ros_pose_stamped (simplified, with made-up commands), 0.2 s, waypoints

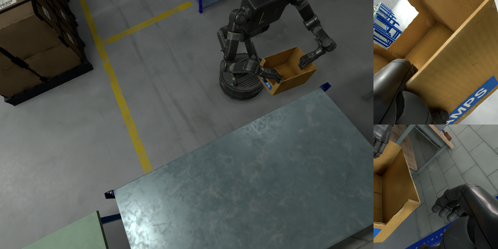R 501 -208 920, 27 23 -93, 42 84 33, 53, tips 15 13 124, 21 81 125, 4 81 125, -13 82 122, -27 92 108. L 430 161 741, 7 -16 -99, 22 97 -14, 0, tips 16 -26 123, 22 -42 123, 5 -39 120, -12 -47 122, -28 -65 109. Base. Camera 970 -924 2123, -35 5 -94, 43 90 -12
right_pose: {position: {x: 0.5013, y: -0.2075, z: 0.9200}, orientation: {x: 0.237, y: 0.954, z: 0.148, w: 0.106}}
right_gripper: {position: 0.0533}
right_thumb: {thumb_x: 0.0151, thumb_y: 0.0128, thumb_z: 0.1240}
right_index: {index_x: 0.0209, index_y: 0.0812, index_z: 0.1254}
right_middle: {middle_x: 0.0040, middle_y: 0.0810, middle_z: 0.1252}
right_ring: {ring_x: -0.0127, ring_y: 0.0817, ring_z: 0.1216}
right_little: {little_x: -0.0273, little_y: 0.0922, little_z: 0.1081}
left_pose: {position: {x: 0.4302, y: 0.1607, z: 0.7411}, orientation: {x: 0.108, y: 0.990, z: -0.074, w: 0.042}}
left_gripper: {position: 0.0000}
left_thumb: {thumb_x: 0.0159, thumb_y: -0.0264, thumb_z: 0.1232}
left_index: {index_x: 0.0215, index_y: -0.0422, index_z: 0.1227}
left_middle: {middle_x: 0.0049, middle_y: -0.0389, middle_z: 0.1199}
left_ring: {ring_x: -0.0122, ring_y: -0.0468, ring_z: 0.1217}
left_little: {little_x: -0.0277, little_y: -0.0647, little_z: 0.1085}
base: {forward: 0.0000, left: 0.0000, turn_left: 0.000}

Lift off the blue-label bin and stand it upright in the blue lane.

right_pose: {position: {x: 0.4416, y: -0.1726, z: 0.9026}, orientation: {x: 0.104, y: 0.983, z: 0.137, w: 0.062}}
right_gripper: {position: 0.0539}
right_thumb: {thumb_x: 0.0152, thumb_y: 0.0123, thumb_z: 0.1249}
right_index: {index_x: 0.0209, index_y: 0.0810, index_z: 0.1253}
right_middle: {middle_x: 0.0040, middle_y: 0.0811, middle_z: 0.1252}
right_ring: {ring_x: -0.0122, ring_y: 0.0816, ring_z: 0.1211}
right_little: {little_x: -0.0273, little_y: 0.0912, little_z: 0.1081}
left_pose: {position: {x: 0.4325, y: 0.1592, z: 0.7391}, orientation: {x: 0.130, y: 0.987, z: -0.080, w: 0.042}}
left_thumb: {thumb_x: 0.0159, thumb_y: -0.0524, thumb_z: 0.1142}
left_index: {index_x: 0.0189, index_y: -0.0335, index_z: 0.1178}
left_middle: {middle_x: 0.0068, middle_y: -0.0275, middle_z: 0.1099}
left_ring: {ring_x: -0.0122, ring_y: -0.0469, ring_z: 0.1217}
left_little: {little_x: -0.0274, little_y: -0.0647, little_z: 0.1085}
base: {forward: 0.0000, left: -0.0001, turn_left: 0.000}
